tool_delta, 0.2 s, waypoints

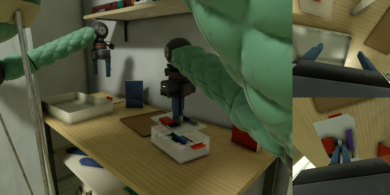R 105 238 683, 2 100 5, 86 -4 51, 8. L -229 152 1089, 0 100 0, 68 0 -74, 110. Camera 1097, 0 25 97, 100 1 0

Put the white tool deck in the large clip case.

R494504512500499501492 L500500500500500500500
